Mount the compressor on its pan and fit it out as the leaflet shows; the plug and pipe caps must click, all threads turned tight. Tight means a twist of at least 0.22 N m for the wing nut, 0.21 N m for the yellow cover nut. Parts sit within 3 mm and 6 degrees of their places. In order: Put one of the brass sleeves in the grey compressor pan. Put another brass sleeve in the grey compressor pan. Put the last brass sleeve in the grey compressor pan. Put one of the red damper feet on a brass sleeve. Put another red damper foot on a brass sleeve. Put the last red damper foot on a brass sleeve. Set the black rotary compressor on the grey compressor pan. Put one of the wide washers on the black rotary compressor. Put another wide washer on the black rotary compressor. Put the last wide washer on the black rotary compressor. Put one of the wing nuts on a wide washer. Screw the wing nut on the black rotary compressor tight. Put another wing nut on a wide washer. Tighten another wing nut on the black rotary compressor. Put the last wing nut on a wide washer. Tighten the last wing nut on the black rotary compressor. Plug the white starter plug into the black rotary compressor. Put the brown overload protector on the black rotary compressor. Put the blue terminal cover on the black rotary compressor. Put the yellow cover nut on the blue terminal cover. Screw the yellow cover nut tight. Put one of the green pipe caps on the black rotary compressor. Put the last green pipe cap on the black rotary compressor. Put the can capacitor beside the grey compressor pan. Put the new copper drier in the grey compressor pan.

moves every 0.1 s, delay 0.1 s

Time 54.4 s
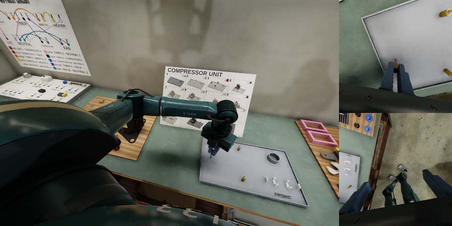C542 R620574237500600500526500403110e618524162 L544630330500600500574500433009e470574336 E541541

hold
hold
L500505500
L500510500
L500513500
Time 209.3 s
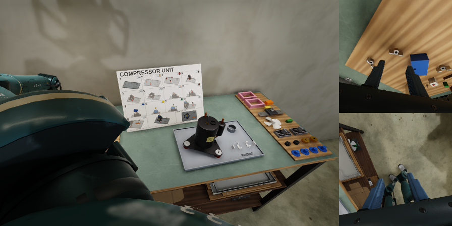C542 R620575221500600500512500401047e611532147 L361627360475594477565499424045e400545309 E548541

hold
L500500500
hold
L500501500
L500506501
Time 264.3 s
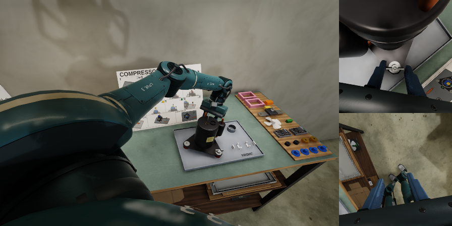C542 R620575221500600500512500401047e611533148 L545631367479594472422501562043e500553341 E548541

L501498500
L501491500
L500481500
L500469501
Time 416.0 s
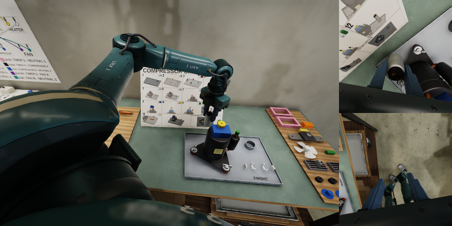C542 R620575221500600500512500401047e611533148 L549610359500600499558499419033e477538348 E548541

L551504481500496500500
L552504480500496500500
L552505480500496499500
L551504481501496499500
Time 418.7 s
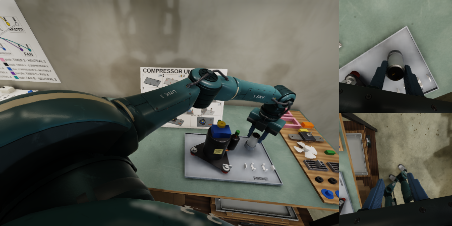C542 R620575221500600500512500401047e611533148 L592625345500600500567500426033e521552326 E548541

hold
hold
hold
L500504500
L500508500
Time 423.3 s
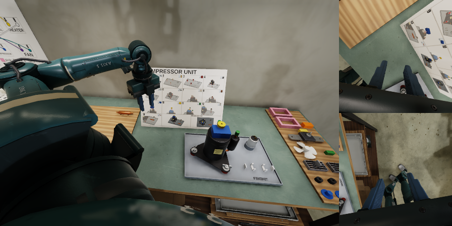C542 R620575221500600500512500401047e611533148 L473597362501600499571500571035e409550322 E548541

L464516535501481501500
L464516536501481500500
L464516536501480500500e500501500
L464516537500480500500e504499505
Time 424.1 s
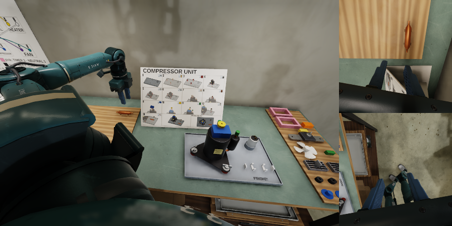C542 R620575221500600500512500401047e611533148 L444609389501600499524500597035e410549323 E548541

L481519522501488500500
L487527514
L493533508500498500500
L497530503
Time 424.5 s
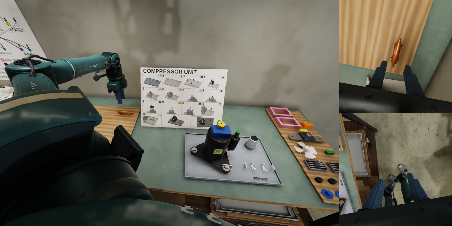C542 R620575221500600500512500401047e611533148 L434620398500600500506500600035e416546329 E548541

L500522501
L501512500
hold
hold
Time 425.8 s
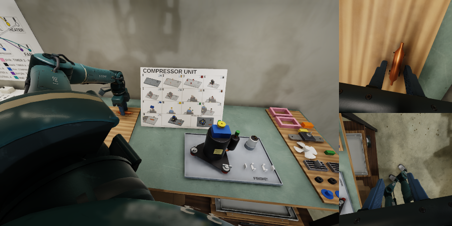C542 R620575221500600500512500401047e611533148 L434637398500600500506500600035e422545334 E548541

L500502500
hold
L500500500500500500464
hold
hold
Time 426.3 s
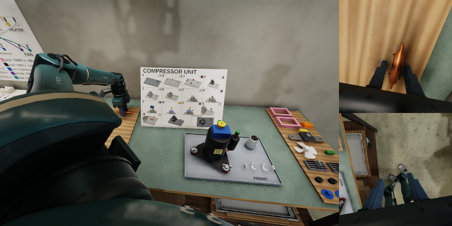C542 R620575221500600500512500401047e611533148 L434638398500600500506500600030e423546335 E548541

hold
L500500499
hold
hold
hold
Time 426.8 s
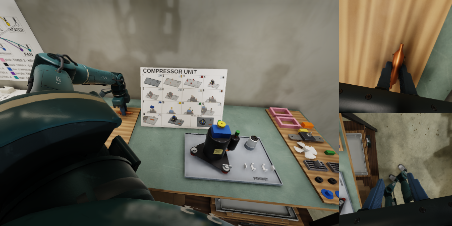C542 R620575221500600500512500401047e611533148 L434638398500600501506499600017e423546334 E548541

L500491499
L501481499
L504470496
L507465492500501500500
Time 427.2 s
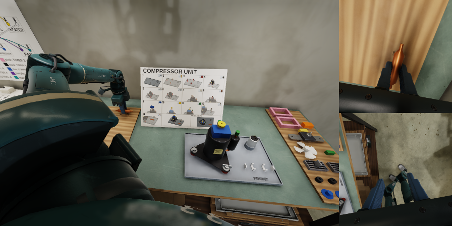C542 R620575221500600500512500401047e611533148 L435633398500600500506500600017e421545333 E548541

L509470488500505500500
L512479485500510500500e485501487
L516486480500515500500e487499489
L520487475500518500500
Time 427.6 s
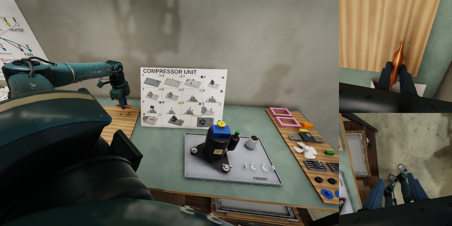C542 R620575221500600500512500401047e611533148 L440622391500600501519499598017e412546325 E548541

L522486471499520500500
L524484469499520500500
L525484468499519500500
L525484468500519500500
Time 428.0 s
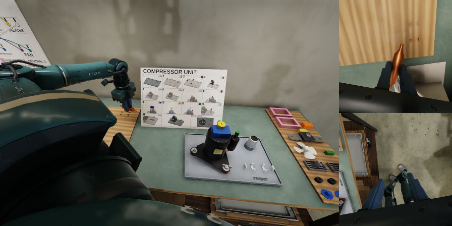C542 R620575221500600500512500401047e611533148 L449616380500600500543500590017e408547321 E548541

L525485468500519500500
L525485469499519500500
L525484469499519500500e498504497
L525484468499520500500
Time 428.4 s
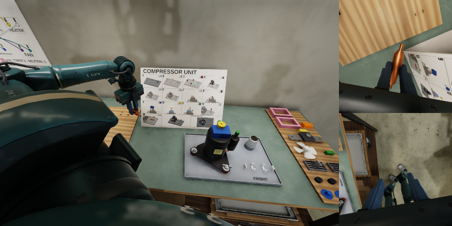C542 R620575221500600500512500401047e611533148 L461609366500600500569500573017e405547317 E548541

L525485469499520500500
L525485470499519500500
L526486471500519500500
L527486472500519499500
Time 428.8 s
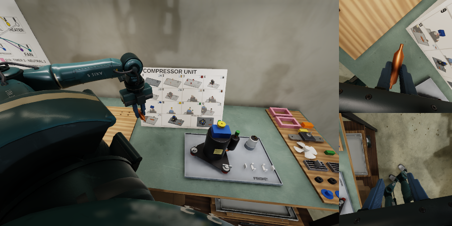C542 R620575221500600500512500401047e611533148 L471603355500600500585500553017e405547318 E548541

L527486473499519500500
L528487475499519500500
L529488476500519500500
L529488477500519500500
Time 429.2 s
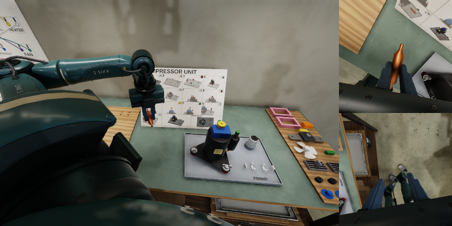C542 R620575221500600500512500401047e611533148 L484596343500600500597500524017e412545325 E548541

L530488478500520500500
L531489480499520500500
L532489481499519500500
L533489483500519499500
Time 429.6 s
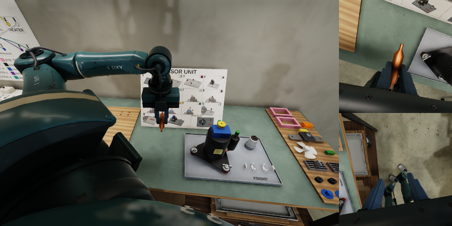C542 R620575221500600500512500401047e611533148 L497591334500600500600500496017e423542335 E548541

L534490484500519499500e536486519
L535491485500519500500e538484519
L536491486500519500500e542487517
L536492486499519500500e542489514
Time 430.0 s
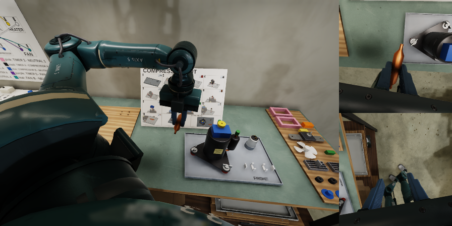C542 R620575221500600500512500401047e611533148 L510587329500600500596500471017e435537341 E548541

L537492488500519499500
L537492490500519499500
L538493491500520500500
L539493493500520500500
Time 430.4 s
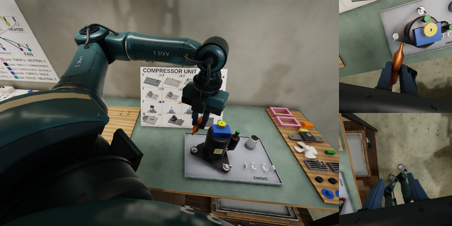C542 R620574221500600500512500401047e611533148 L528584324500600500582500443017e457531347 E548541

L540493494500519499500
L541494494500519499500
L541495495500519500500
L541495496500519500500
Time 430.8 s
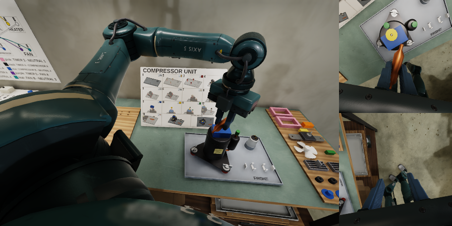C542 R620574221500600500512500401047e611533148 L545581322500600500563500422017e475529347 E548541

L541495496500519499500
L541495496500519499500
L541495496500519499500
L541495497500519500500
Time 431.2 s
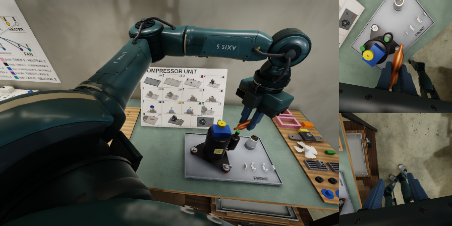C542 R620574221500600500512500401047e611533148 L562579320500600499538499408017e492529343 E548541

L538495497501519499500
L534496497501519499500
L529498497500519499500
L526502498500519500500
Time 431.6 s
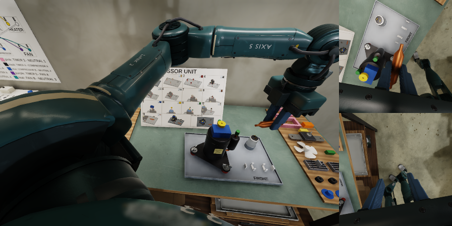C542 R620574221500600500512500401047e611533148 L577577319500600500511500401017e505529337 E548541

L527510498500515500500
L529520497500511499500
L524535498500506499500
L516547499
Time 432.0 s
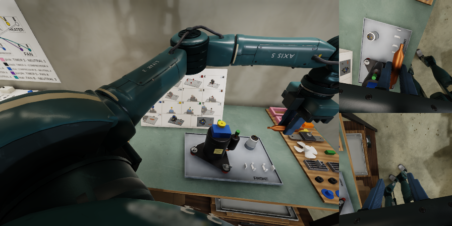C542 R620574221500600500512500401047e611533148 L587583318500600499494499400017e513531333 E548541

L507554499
L502555499
L500554500e501522499
L500552500e502523497
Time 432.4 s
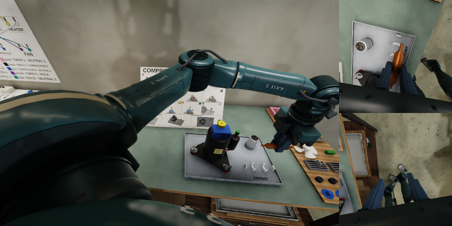C542 R620575221500600500512500401047e611533148 L590609318500600500494500400017e517545330 E548541

L500546500e503522496
L500539499
L500528499
L500519500
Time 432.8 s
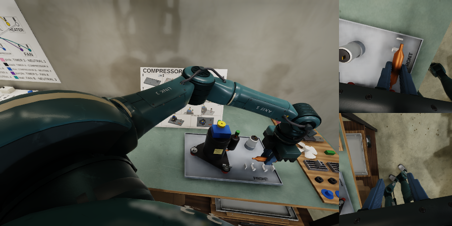C542 R620575221500600500512500401047e611533148 L590625318500600500494500400017e518553329 E548541

L500510501
hold
L500499500
hold
hold
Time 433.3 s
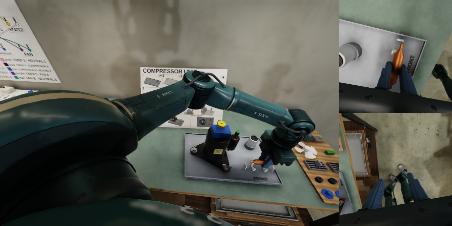C542 R620575221500600500512500401047e611533148 L590628318501600500494500400017e518554328 E548541

hold
L499506500
L499513501
L499515501
L500513500
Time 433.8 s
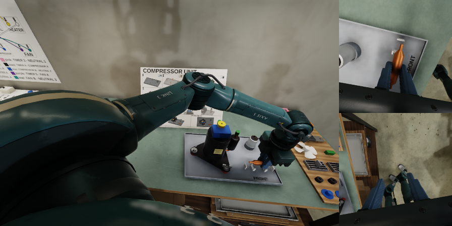C542 R620575221500600500512500401047e611533148 L590631318501600500494500400017e518556328 E548541

L500509499
L501507500
L501506500
L500505500
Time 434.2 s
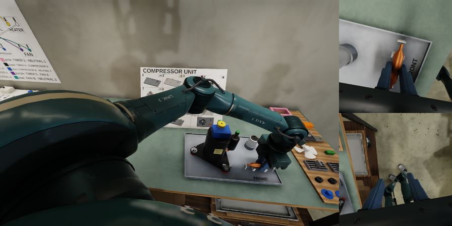C542 R620575221500600500512500401047e611533148 L590635319501600500494500400017e519558327 E548541

L499503500
hold
L500500500
hold
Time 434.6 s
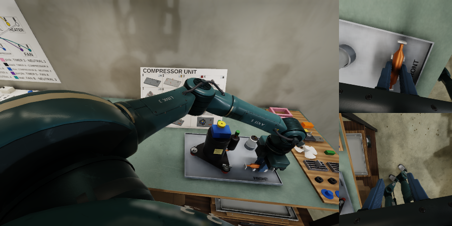C542 R620575221500600500512500401047e611533148 L590636318501600500494500400017e519559327 E548541

hold
L500501500
L500502500500500500511
L500502500
L500501500
hold
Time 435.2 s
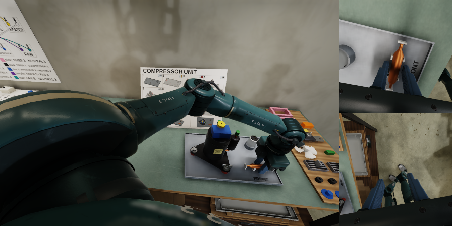C542 R620575221500600500512500401047e611533148 L590637318501600500494500400028e519559326 E548541

L500499500
L499492500
L497483500
L490475497
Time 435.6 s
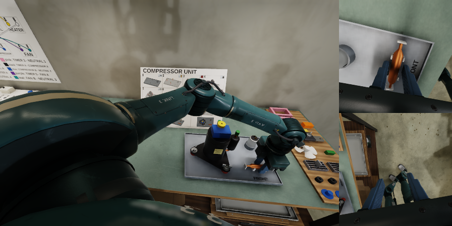C542 R620575221500600500512500401047e611533148 L590636318500600500494500400028e519558327 E548541

L481471493
L472467490
L468465489
L466464488
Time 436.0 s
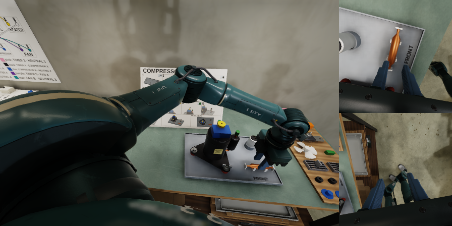C542 R620575221500600500512500401047e611533148 L581622315501600500494500400028e509549336 E548541

L467466488
L471471490
L477477492
L483483494
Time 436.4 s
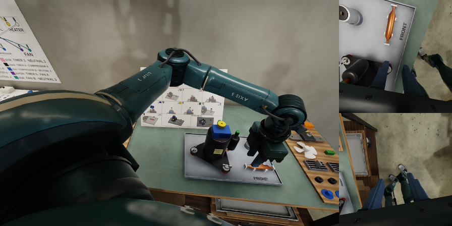C542 R620575221500600500512500401047e611533148 L569610311501600500494500400028e502543340 E548541

L488488496
L494494497
L498498499
hold
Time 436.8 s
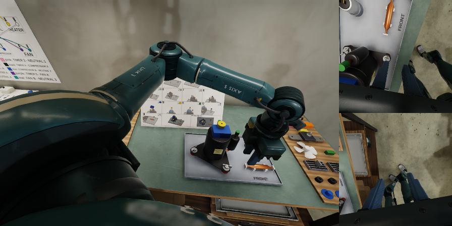C542 R620575221500600500512500401047e611533148 L564605309501600500494500400028e498540342 E548541

hold
hold
hold
hold
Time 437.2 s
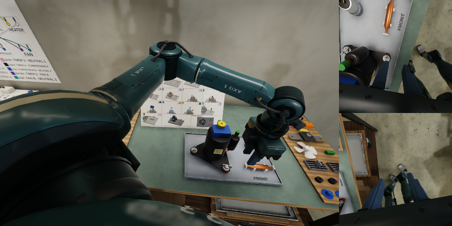C542 R620575221500600500512500401047e611533148 L564604309501600500494500400028e498540342 E548541

hold
hold
hold
hold
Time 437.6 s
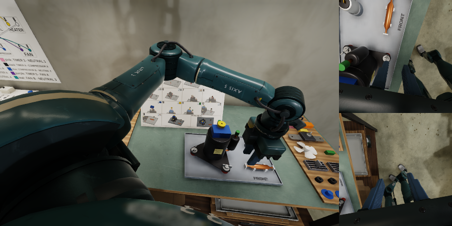C542 R620575221500600500512500401047e611533148 L564604309501600500494500400028e498540342 E548541

done
